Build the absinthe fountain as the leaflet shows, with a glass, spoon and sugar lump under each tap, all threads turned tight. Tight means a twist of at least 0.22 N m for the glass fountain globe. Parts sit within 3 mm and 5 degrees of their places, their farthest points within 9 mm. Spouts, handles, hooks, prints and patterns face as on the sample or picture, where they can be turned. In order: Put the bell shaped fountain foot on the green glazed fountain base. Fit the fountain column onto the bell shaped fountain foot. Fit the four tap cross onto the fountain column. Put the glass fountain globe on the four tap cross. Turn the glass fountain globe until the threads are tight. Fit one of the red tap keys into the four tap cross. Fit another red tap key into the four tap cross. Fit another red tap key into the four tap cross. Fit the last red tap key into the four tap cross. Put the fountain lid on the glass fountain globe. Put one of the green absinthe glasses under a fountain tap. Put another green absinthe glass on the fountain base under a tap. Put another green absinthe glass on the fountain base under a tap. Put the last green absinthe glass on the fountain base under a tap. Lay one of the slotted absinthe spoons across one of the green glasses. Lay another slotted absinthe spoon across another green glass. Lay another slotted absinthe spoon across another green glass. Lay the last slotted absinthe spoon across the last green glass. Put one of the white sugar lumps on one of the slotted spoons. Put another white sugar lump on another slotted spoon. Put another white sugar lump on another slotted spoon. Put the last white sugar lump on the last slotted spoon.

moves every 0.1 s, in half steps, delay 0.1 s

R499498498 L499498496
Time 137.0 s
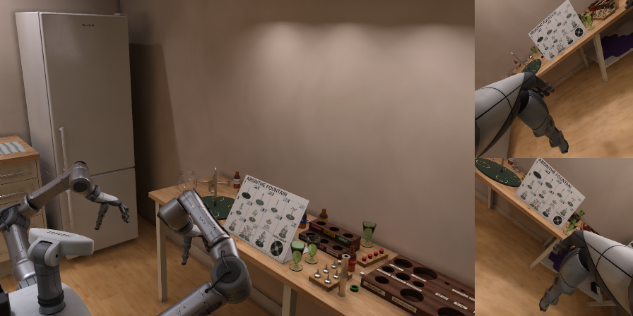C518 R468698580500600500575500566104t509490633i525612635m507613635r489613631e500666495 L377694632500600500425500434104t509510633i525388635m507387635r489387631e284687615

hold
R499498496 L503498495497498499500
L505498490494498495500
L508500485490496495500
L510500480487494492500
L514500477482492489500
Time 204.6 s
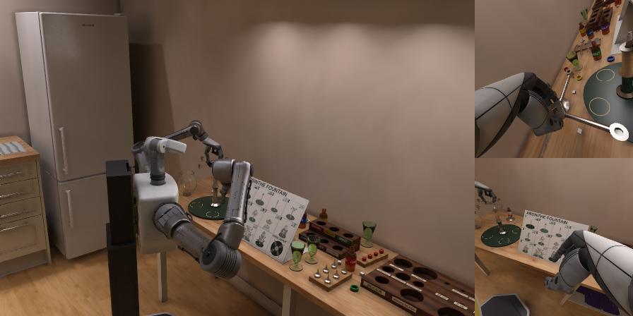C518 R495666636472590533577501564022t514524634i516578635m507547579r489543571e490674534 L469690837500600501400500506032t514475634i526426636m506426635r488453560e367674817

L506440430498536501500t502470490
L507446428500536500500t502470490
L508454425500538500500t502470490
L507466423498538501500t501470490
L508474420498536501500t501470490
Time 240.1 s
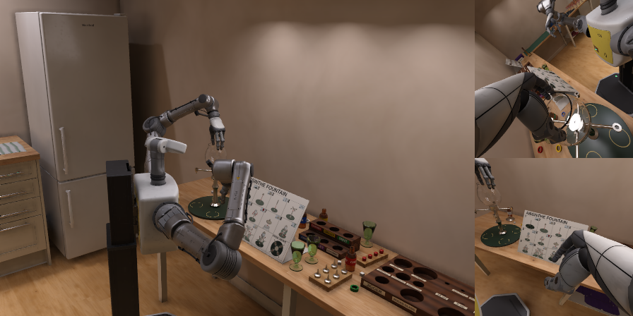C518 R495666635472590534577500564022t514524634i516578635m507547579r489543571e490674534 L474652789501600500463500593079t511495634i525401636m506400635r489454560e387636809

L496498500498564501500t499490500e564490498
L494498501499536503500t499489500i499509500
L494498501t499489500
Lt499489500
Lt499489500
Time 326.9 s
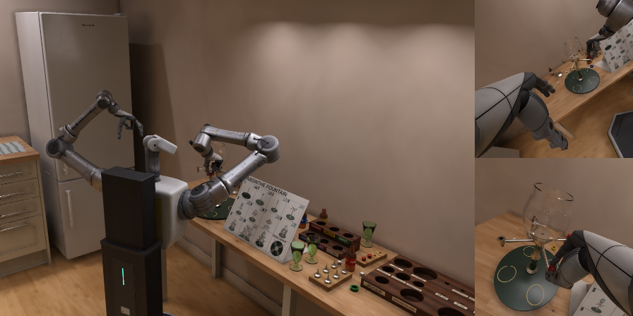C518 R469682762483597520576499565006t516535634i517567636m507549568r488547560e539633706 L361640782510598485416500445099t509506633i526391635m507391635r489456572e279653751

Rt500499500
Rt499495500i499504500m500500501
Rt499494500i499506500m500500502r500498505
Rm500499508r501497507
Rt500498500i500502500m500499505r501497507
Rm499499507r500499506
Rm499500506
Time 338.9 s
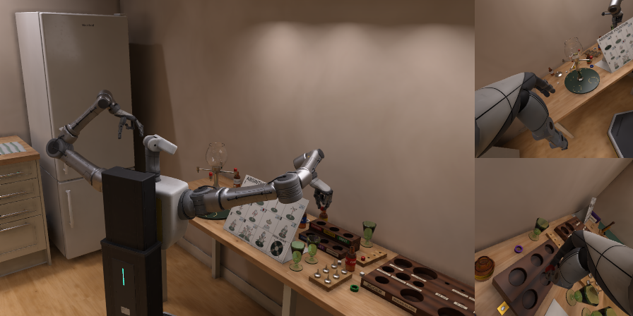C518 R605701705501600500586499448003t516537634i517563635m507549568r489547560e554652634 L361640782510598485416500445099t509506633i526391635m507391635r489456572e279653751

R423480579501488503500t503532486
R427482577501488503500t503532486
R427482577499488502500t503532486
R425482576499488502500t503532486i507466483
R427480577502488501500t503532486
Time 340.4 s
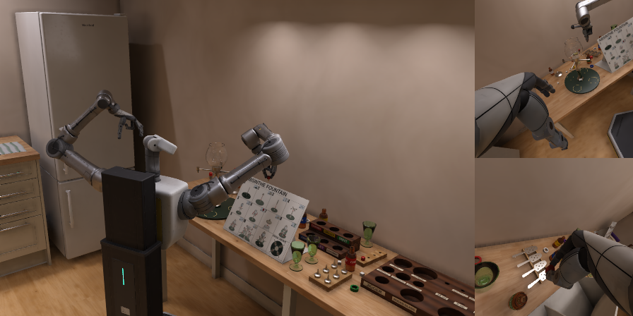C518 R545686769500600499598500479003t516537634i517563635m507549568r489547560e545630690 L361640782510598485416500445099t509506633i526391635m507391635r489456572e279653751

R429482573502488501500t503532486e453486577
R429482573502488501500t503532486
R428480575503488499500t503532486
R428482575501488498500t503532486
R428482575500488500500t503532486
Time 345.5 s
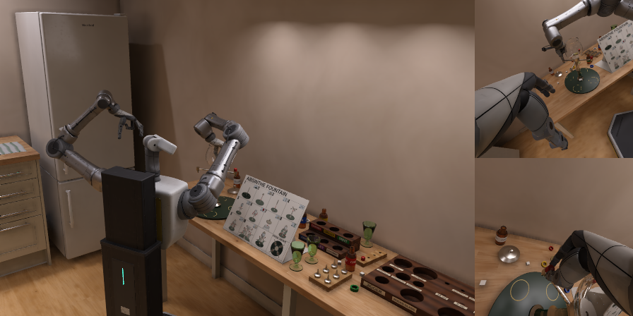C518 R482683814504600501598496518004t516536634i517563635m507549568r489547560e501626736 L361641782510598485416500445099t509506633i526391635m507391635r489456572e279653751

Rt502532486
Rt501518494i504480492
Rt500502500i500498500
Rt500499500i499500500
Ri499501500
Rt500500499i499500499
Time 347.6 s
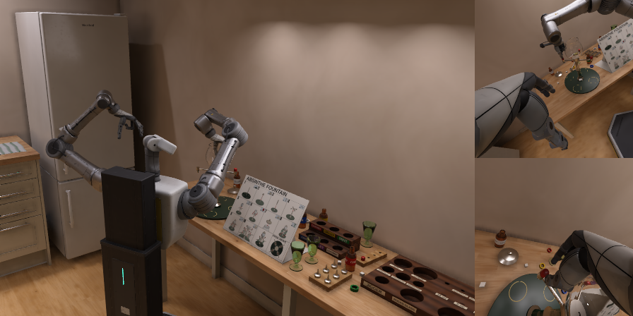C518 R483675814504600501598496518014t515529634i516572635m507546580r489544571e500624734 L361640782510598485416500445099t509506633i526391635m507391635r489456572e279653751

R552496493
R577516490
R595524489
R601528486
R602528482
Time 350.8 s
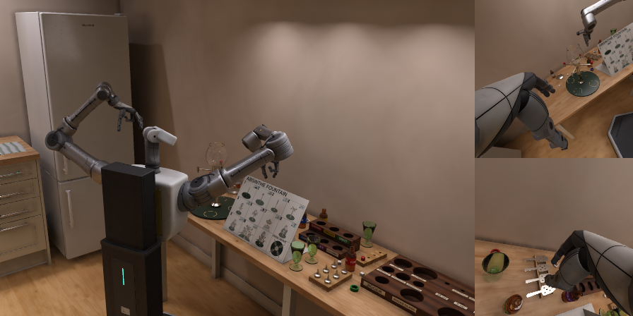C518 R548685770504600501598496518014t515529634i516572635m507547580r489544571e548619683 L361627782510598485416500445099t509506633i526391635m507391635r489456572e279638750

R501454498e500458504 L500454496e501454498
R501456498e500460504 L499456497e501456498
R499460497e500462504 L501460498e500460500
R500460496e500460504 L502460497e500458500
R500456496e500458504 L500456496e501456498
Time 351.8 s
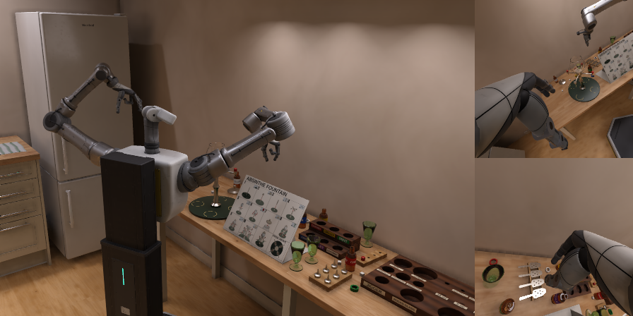C518 R549661770504600501598496518014t515529634i516572635m507547580r489544571e548596683 L361604782510598485416500445099t509506633i526391635m507391635r489456572e279616750

R499456497e500460504 L499458497e501456498
R500460496e500460504 L500460496e500458500
R500460496e500460504 L500458496e500458500
R499456497e500460504 L500454496e501454498
R501456498e500460504 L499458497e500456500
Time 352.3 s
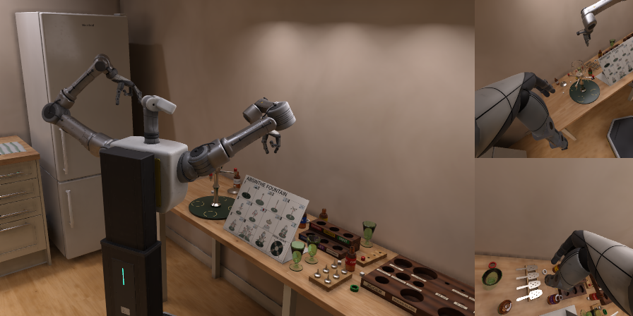C518 R549650769504600501598496518014t515529634i516572635m507547580r489544571e548585682 L361593782510598485416500445099t509506633i526391635m507391635r489456572e279604750

R501458498e500460504 L499460497e500458500
R499460497e500460504 L499460497e500458500
R499456497e500460504 L500456496e501454498
R499456497e500460504 L500456496e500456500
R500456496e500458504 L500454496e501454498
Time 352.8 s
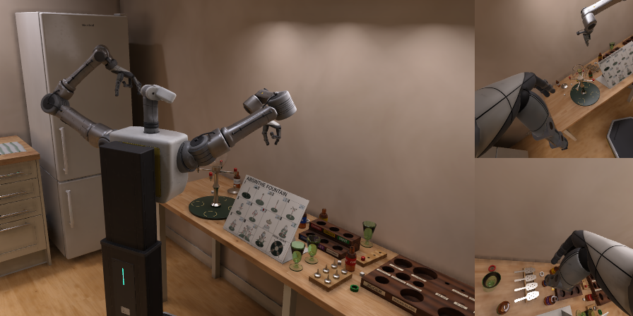C518 R549640770504600501598496518014t515529634i516572635m507547580r489544571e548576682 L361583782510598485416500445099t509506633i526391635m507391635r489456572e279595750

R500456496e500458504 L499456497e501454498
R499458497e500458504 L499458497e500456500
R499458497e498458506 L500458496e500458500
R499460497e500460504 L500460496e500460500
R501466498e501464506 L499466497e499466502
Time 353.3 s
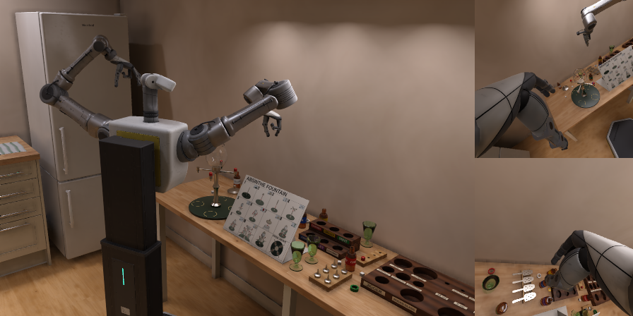C518 R549628770504600501598496518014t515529634i516572635m507547580r489544571e548564682 L361571782510598485416500445099t509506633i526391635m507391635r489456572e279584750

R501476498e500470507 L499474497e498474503
R499484497e500480504 L499482497e499482502
hold
hold
hold
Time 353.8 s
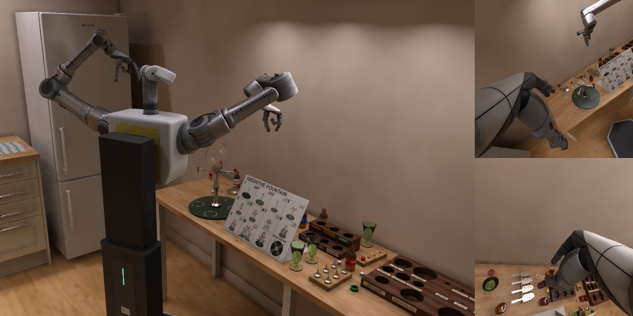C518 R548623770504600501598496518014t515529634i516572635m507547580r489544571e548557683 L361566782510598485416500445099t509506633i526391635m507391635r489456572e279578751

hold
R500496496
Rt500499500i500501500
R508504488500502500500
R517516478500504500500i500501500
R531530458500506500500
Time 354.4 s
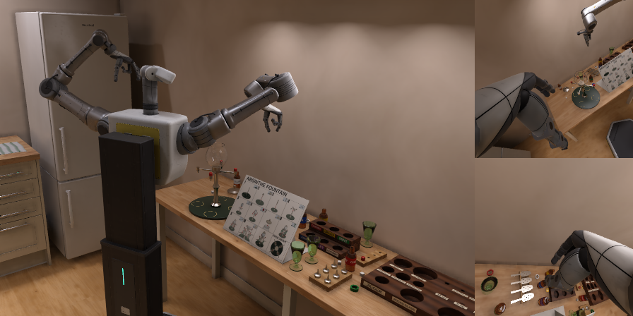C518 R550625768504600501599496516016t515528634i517573635m507547580r489544571e549558681 L361566782510598485416500445099t509506633i526391635m507391635r489456572e279578751

R544542443500510500500
R553552432500512500500
R556558427500512500500
R557560425502514501500
R557560425501514503500
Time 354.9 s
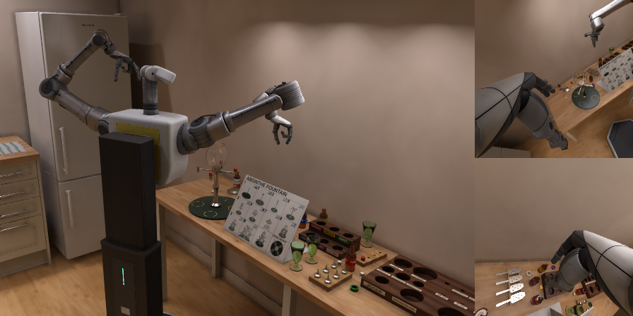C518 R563637752504600501600496507016t515528634i517573635m507547580r489544571e554564670 L361565782510598485416500445099t509506633i526391635m507391635r489456572e279578751

R557558425499514502500
R556556427500514500500e506520449
R555558426500514500500 L499498497
R555558426500514500500
R555558426500512500500
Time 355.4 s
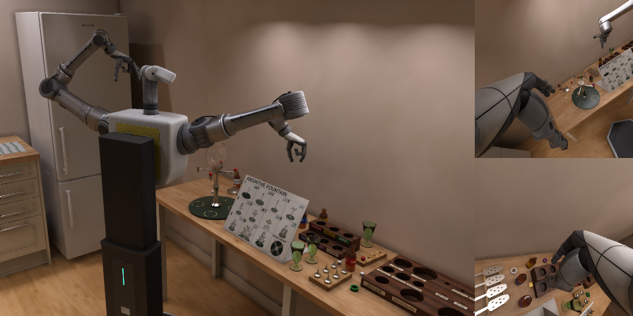C518 R578654732502600500600498493016t515528634i517573635m507547580r489544571e557572654 L361565782510598485416500445099t509506633i526391635m507391635r489456572e279578751

R556558427500512500500
R557558425500514500500
R556558427500514500500
R555558429500514500500
R555558426501514498500
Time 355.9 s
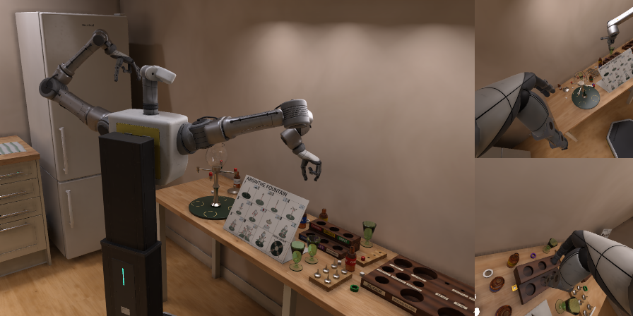C518 R594671713502600500598498481016t515528634i517573635m507547580r489544571e557578642 L361565782510598485416500445099t509506633i526391635m507391635r489456572e279578751

R555558426501514498500
R555558426500512500500
R556558427500512500500e503510502
R556556427500514500500e506514506
R555556429500514500500
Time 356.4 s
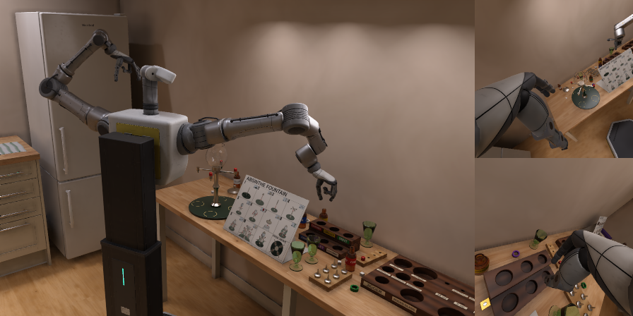C518 R611689691501600500595499468016t515528634i517573635m507547580r489544571e557583639 L361565782510598485416500445099t509506633i526391635m507391635r489456572e279578751

R554558427500514500500
R554558427501512498500
R555558426501512498500
R555556429501514498500e513542520
R555556429500514500500
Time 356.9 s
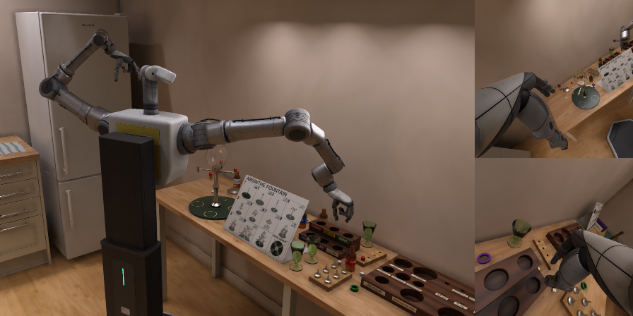C518 R625704673500600500590500457016t515528634i517573635m507547580r489544571e560589643 L361565782510598485416500445099t509506633i526391635m507391635r489456572e279578751

R554558427500514500500
R555558429501514498500
R550554433501512498500
R547548438500510500500 L497500498
R536536452501508498500
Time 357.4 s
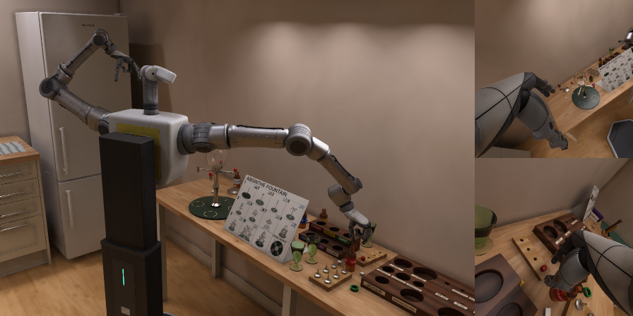C518 R642722652499600500584501446016t515528634i517573635m507547580r489544571e563609648 L362565782510598485416500445099t509506633i526391635m507391635r489456572e279578751

R522524469501506498500
R510510485
R500502496
hold
hold
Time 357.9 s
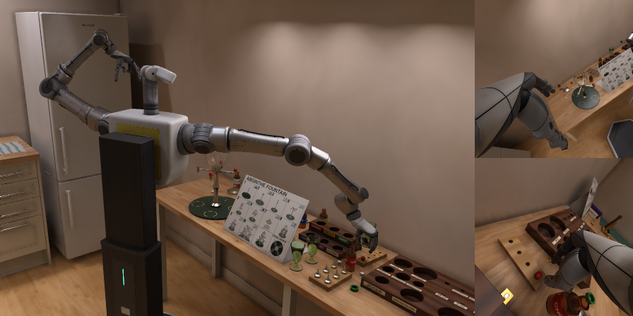C518 R645725648500600500583500444016t515528634i517573635m507547580r489544571e563615647 L362565782510598485416500445099t509506633i526391635m507391635r489456572e279578751

hold
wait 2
R497496501
R496496502
R494496501
hold
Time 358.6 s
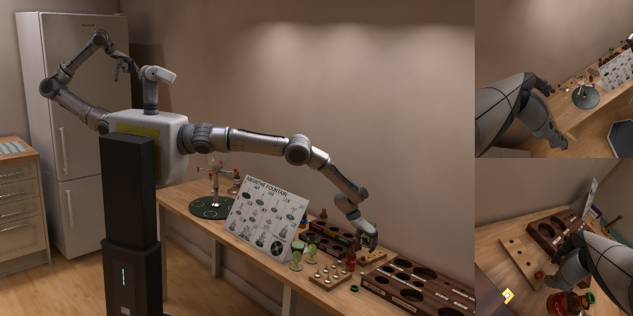C518 R645725649500600500583500444016t515528634i517573635m507547580r489544571e563615647 L362565782510598485416500445099t509506633i526391635m507391635r489456572e279578751

hold
R497512505498502499500
R497528512
R497540512
R497542508
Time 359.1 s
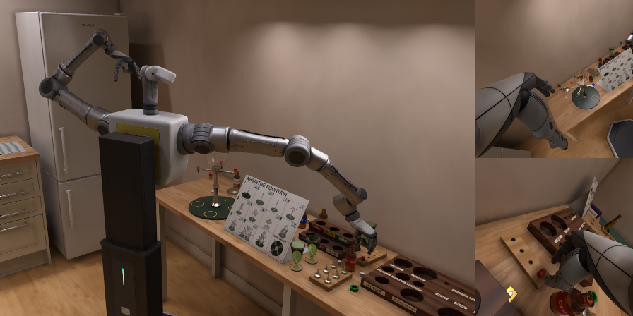C518 R645728650500600500582500443016t515528634i517573635m507547580r489544571e563618650 L361565782510598485416500445099t509506633i526391635m507391635r489456572e279578751

R498534503
R497522501
R498510499
hold
hold
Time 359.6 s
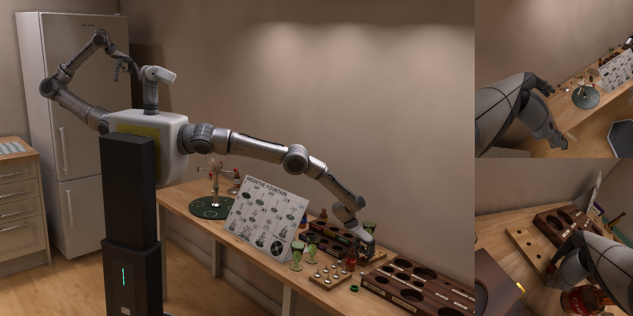C518 R645737651500600500582500443016t515528634i517573635m507547580r489544571e562627652 L362565782510598485416500445099t509506633i526391635m507391635r489456572e279578751

Rt501502500i500498500
Rt501506500i500495500
Ri500495500
Rt501505500i500495500
Rt500504500i500495500
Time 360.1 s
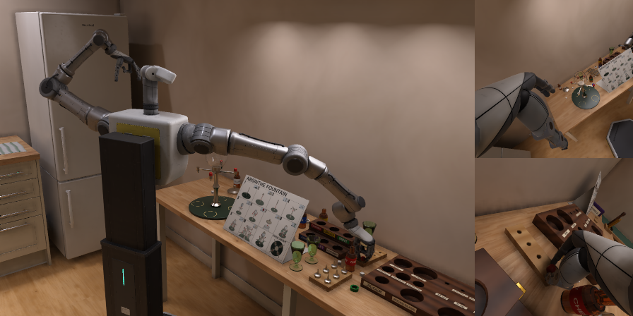C518 R645737651500600500582500443007t516534634i517568636m507547580r489544571e562627652 L362565782510598485416500445099t509506633i526391635m507391635r489456572e279578751

Rt500504500i500495500
Rt501504500i500499500
Rt500507498i501492498
Rt502520493i504479492m500500497r500500497
Rt503530486i506468484
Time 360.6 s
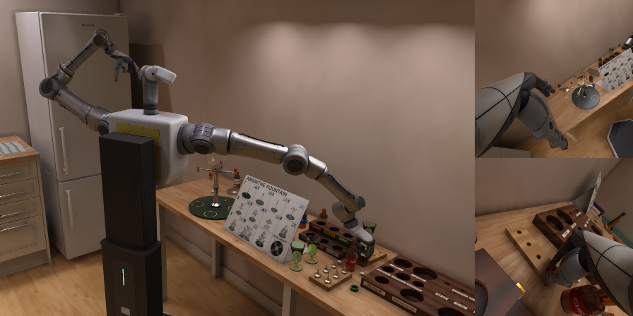C518 R645737651500600500582500443003t516537634i517565636m507547579r489544571e562627652 L362565782510598485416500445099t509506633i526391635m507391635r489456572e279578751

Rt504533485i507466483m500500496r500500497
Rt504533485i506466483m500500497r500500497
Rt504533484m500500497r500500497
Rt504534484m500500497r500500497
Rt504533484m500500497r500501497
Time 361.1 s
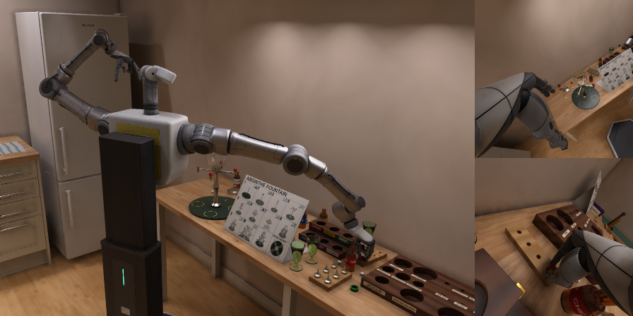C518 R645737651500600500582500443002t516538634i517564635m507547574r489544566e562627652 L362565782510598485416500445099t509506633i526391635m507391635r489456572e279578751

R497494498t504533485m500500497r500501497
R498480499t504533485m500500497r500501497
R498462499t504533485m500500497
R497440498500496500500t504533485m500501497r500501498
R496420495500490500500t504533485
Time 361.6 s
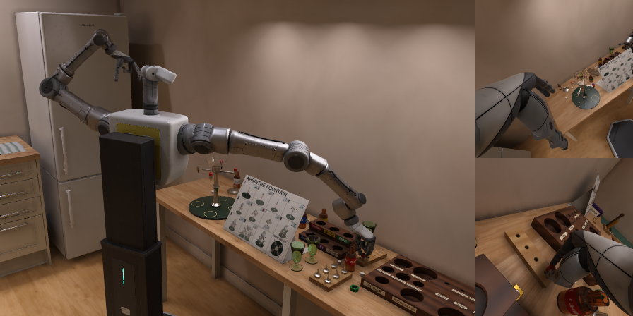C518 R645732651500600500582499443002t516538634i517565635m507547570r489545561e562623651 L362565782510598485416500445099t509506633i526391635m507391635r489456572e279578751

R496400495500484500500t504533485r500502499
R496390495502480501500t504533485m500501499
R489388498501478503500t504533485
R481390504499478502500t504533485
R464398520500476500500t504533485
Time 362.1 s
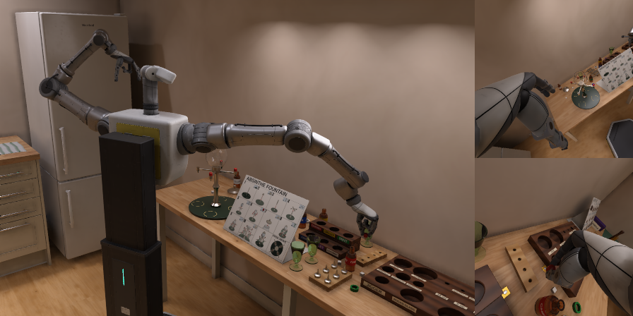C518 R644705650500600500591499458003t516538634i517565635m507549568r489547560e561599640 L362565782510598485416500445099t509506633i526391635m507391635r489456572e279578751

R448408533502474501500t504533485
R433422545501474503500t504533485
R423436553501476503500t504533485
R416448560501478503500t504533485
R415458562499478502500t504533485
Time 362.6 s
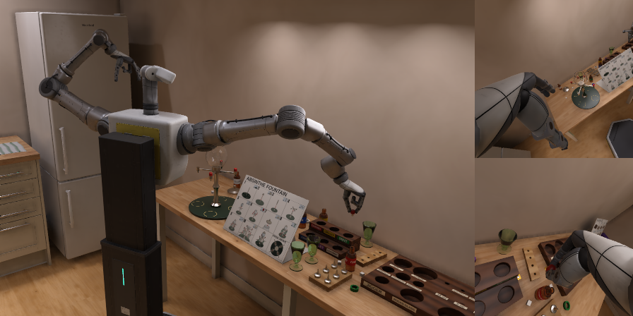C518 R628684661501600500598499479003t516538634i517565635m507549568r489547560e551582622 L361565782510598485416500445099t509506633i526391635m507391635r489456572e279578751

R414464564500478500500t504533485
R414464564501480503500t504533485e481492471
R413464565501480503500t503533485
R411464564501478503500t503533485
R412464563501478503500t503533485
